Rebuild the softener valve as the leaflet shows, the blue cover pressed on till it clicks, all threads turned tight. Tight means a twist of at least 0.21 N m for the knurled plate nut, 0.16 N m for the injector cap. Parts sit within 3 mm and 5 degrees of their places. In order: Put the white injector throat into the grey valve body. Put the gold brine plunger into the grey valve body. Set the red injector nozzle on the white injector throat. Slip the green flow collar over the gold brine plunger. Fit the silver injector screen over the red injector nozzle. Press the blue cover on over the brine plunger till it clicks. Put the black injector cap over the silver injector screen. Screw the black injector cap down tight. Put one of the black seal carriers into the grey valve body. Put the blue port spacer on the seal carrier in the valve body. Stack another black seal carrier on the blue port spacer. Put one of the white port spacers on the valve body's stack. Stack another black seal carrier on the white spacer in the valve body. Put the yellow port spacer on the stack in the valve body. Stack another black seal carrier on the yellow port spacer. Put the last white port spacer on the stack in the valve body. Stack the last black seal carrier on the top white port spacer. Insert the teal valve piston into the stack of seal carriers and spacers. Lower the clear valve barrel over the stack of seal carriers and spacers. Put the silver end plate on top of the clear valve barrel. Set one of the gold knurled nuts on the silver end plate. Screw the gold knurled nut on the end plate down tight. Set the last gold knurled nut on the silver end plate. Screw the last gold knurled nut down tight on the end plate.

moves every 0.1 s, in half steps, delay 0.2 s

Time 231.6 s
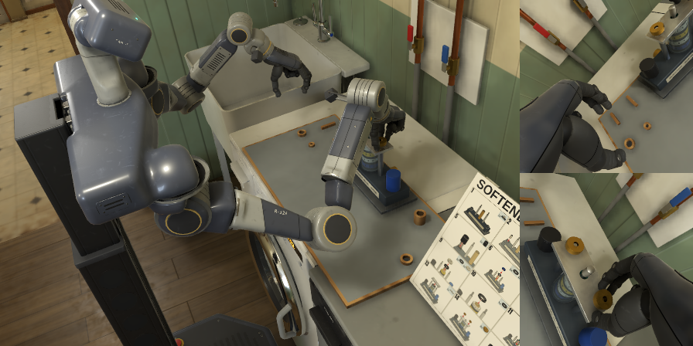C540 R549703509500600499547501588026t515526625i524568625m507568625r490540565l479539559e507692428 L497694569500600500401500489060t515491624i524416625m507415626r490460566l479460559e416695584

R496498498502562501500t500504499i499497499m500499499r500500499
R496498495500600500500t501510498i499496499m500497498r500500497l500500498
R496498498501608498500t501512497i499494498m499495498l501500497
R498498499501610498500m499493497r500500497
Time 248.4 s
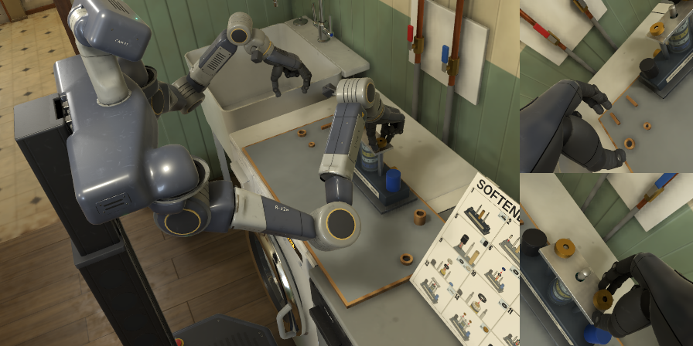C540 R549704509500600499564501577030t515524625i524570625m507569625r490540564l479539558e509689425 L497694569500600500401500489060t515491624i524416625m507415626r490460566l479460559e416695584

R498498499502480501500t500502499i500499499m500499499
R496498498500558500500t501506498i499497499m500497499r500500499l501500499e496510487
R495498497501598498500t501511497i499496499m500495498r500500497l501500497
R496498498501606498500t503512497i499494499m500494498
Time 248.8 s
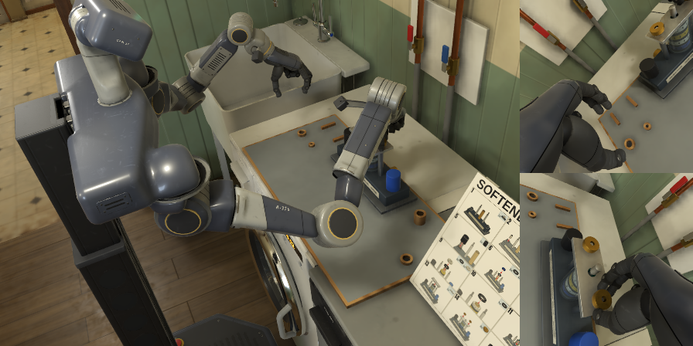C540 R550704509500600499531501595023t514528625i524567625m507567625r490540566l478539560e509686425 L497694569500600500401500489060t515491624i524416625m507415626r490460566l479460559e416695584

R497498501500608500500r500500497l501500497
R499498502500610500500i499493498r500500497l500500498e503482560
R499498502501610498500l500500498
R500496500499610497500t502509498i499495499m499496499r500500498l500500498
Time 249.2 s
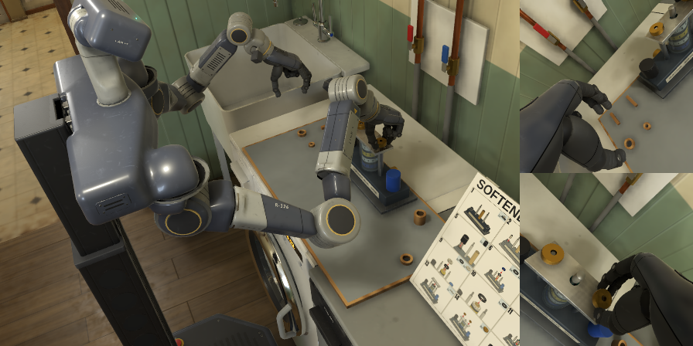C540 R549704509499600500589501545021t514530624i524567625m507566625r490540562l479539556e509688427 L497694569500600500401500489060t515491624i524416625m507415626r490460566l479460559e416695584

R500496500498610499500t501504499i500499500m500499500r500500501l501500500
R500496500498600499500t501500500i500501500m500501500l500500501e482462592
R499498497498528499500t501499500i500503500m501503500
R499498497498444499500t501498500i500504500m500504500l500500501
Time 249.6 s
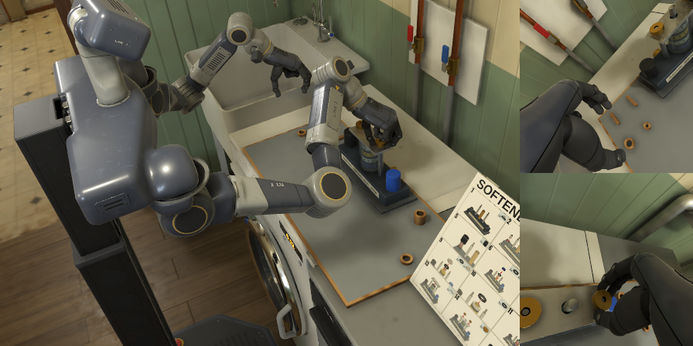C540 R549704509500600501594500467022t513528624i524566625m506565625r491540561l479539555e507683445 L497694569500600500401500489060t515491624i524416625m507415626r490460566l479460559e416695584

R501498494500402500500t501498500e517526414
R499498493500392500500i500501500
R498500495500392500500
R498500499500392500500
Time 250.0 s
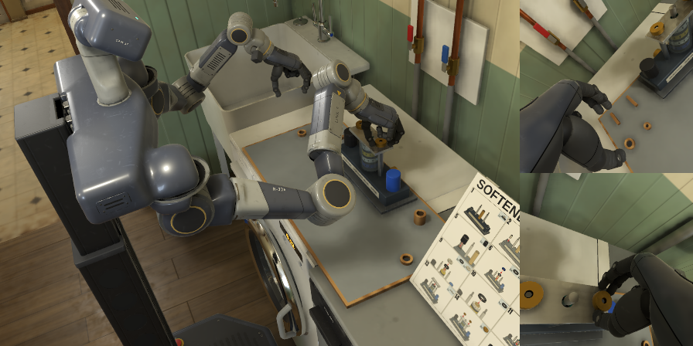C540 R549704510500600500600500495028t514526625i524570625m507569625r491540562l479539556e508684440 L497694569500600500401500489060t515491624i524416625m507415626r490460566l479460559e416695584

R498498499499390502500t500499500r500500502l500500501e501506446
R499498497502390501500t501504500i500497500m500497500r499500504l500500504
R502498496502394501500t501506500i500495500m500495500
R501498498502402501500m500495500l500500502
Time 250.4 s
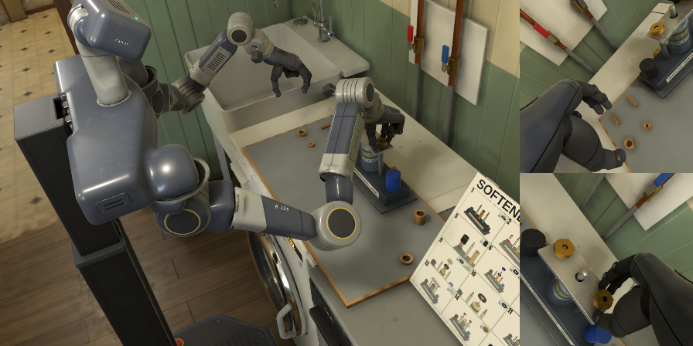C540 R549704509500600499565501576029t514525624i524570625m506570625r491540563l479539557e509688425 L497694569500600500401500489060t515491624i524416625m507415626r490460566l479460559e416695584

R498496499502466501500t500501500i500499500m500499500r500500501
R496498498500546500500t500504499i499497499m500499499
R495498497500592500500t501509497i499496498m500497498r500500497l500500497e496510491
R496498498501606498500t502512497i499495499m500495498l501500497
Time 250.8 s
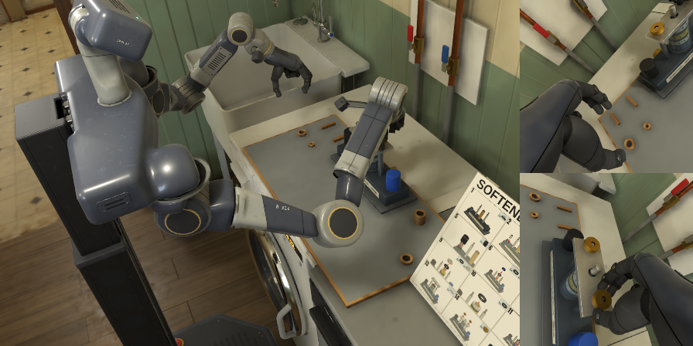C540 R550704509500600500523500597023t515528625i524567626m506566626r490540566l479539560e510686424 L497694569500600500401500489060t515491624i524416625m507415626r490460566l479460559e416695584

R498498499501610498500t503511497
R499498502501610498500i499493499m499494498r500500497l501501497
R499498502500610500500e502476575
R500498500498610499500r500500497
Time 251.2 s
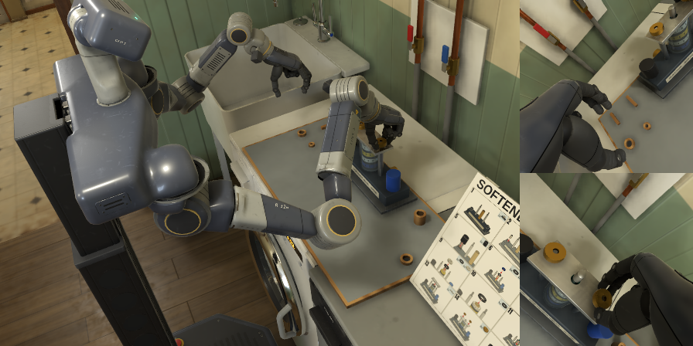C540 R549704509499600500588500548021t514530624i524567625m507566625r490540563l479539557e509687426 L497694569500600500401500489060t515491624i524416625m507415626r490460566l479460559e416695584

R500498500498610499500m500496499r500501497l500500498
R500496500498608499500
R499496497498576499500i499496499r500501497l500501498
R499498497498534499500
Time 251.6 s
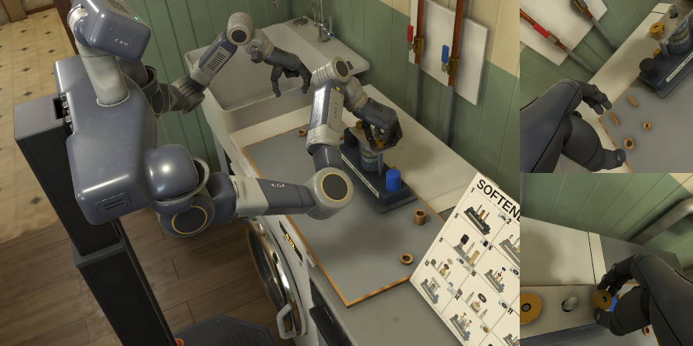C540 R549704509499600501595501470021t513529624i524566625m506565625r490540559l479540554e508683443 L497694569500600500401500489060t515491624i524416625m507415626r490460566l479460559e416695584

hold
Rt504512497r500501499l500501498
R499498497500498500500t504511498m500497499l500501499
R501498498500468500500t501505499i500498499m500499499e512504468
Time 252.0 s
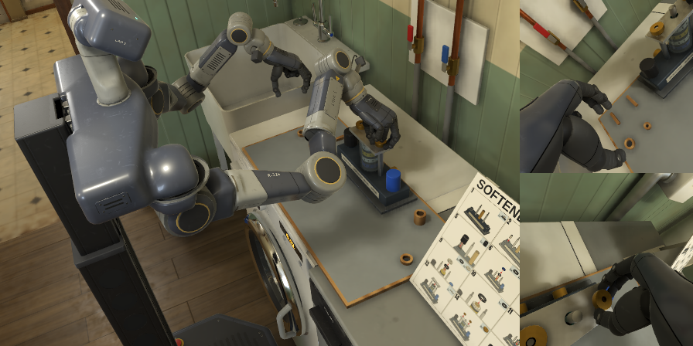C540 R549704510500600500585500448021t513529624i523566625m506565625r490541557l478541552e505679453 L497694569500600500401500489060t515491624i524416625m507415626r490460566l479460559e416695584

R502498496500426500500t499500500i500501500m500501500r500499501l500499501
R500498496500398500500t499498500i500502500m500502500l500499501
R500498496500390500500t499497499i500503500m500503500e513528405
R499498497500390500500t499497500i500503500m500503500
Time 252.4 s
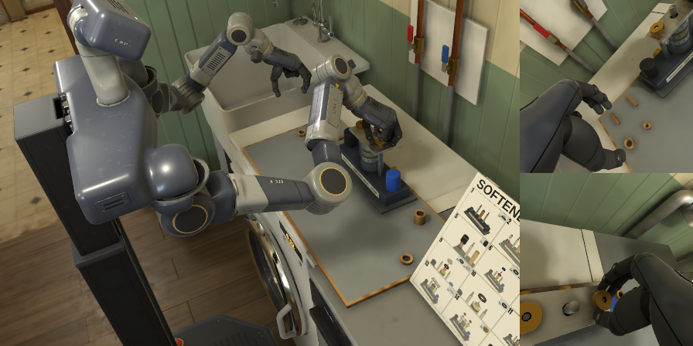C540 R549704510500600500598500481023t514528625i523567625m506566625r490541557l478541552e508681446 L497694569500600500401500489060t515491624i524416625m507415626r490460566l479460559e416695584

R497498496500392500500i500501500
R497498496502390501500t500499500
R499500497502390501500t502503500i500499500m501499500r500499506l501498506e501502458
R500498496502392501500t502507500i500495500m501496500r500500508l501498508
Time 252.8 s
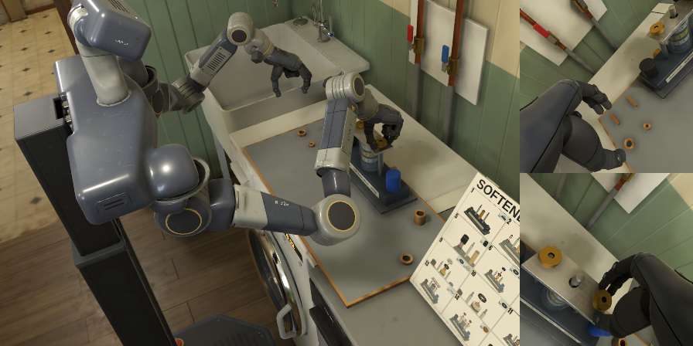C540 R549704509500600499582501558030t513524625i523570625m506569625r490541558l478541552e509687428 L497694569500600500401500489060t515491624i524416625m507415626r490460566l479460559e416695584

R500496496502396501500t502506500r500500507
R498496499503450499500t501505500i500495500m500495500
R496498500503532499500t500501500i500498500m500499500
R495500497500586500500t500506498i500497499m500499499l500500499
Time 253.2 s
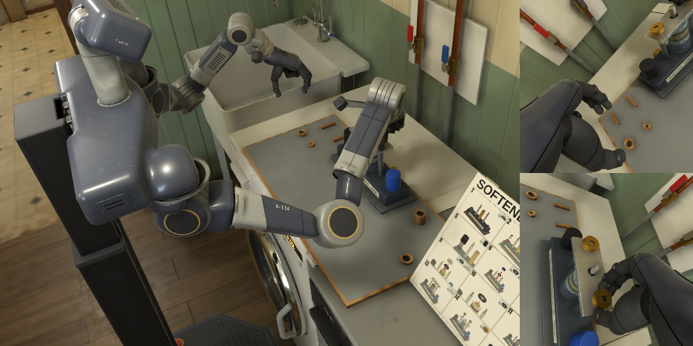C540 R550704509500600499521501598023t515529625i523568626m507566625r490540565l479539560e510685423 L497694569500600500401500489060t515491624i524416625m507415626r490460566l479460559e416695584

R496500498500602500500t502511496i500496498m499497498r500500497l501500497e497504505
R498500499500604500500t503512497i499494498m499494498
R498498499501608498500r500500497l501501497
R499498502501610498500r500500497l501500497
